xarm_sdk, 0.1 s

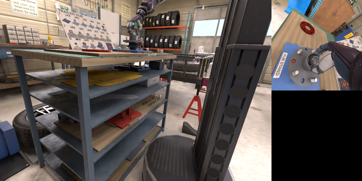R 435 -167 997, 0 -1 -100, 66 75 -1, 40, tips 13 13 104, 19 65 105, 5 65 105, -8 34 56, -18 33 50. Base. Camera 131 707 891, 28 -91 -30, -95 -31 5
arm.set_servo_cartesian([434.5, -167.0, 997.0, -179.5, 0.1, 138.9])
arm.set_gripper_position(420)
arm.move_thumb(12.9, 13.1, 104.3)
arm.move_index(19.4, 65.5, 105.0)
arm.move_middle(5.4, 65.5, 105.0)
arm.move_ring(-8.0, 33.8, 55.8)
arm.move_little(-18.2, 32.6, 50.1)
base.move(0.0, 0.0, 0.0)

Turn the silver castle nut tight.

arm.set_servo_cartesian([436.9, -168.6, 998.5, -179.5, 0.0, 150.4])
arm.set_gripper_position(423)
arm.move_thumb(13.0, 12.5, 104.3)
arm.move_middle(5.2, 66.0, 105.1)
arm.move_ring(-8.0, 33.8, 55.9)
arm.move_little(-18.1, 32.5, 49.5)
base.move(0.0, 0.1, 0.0)
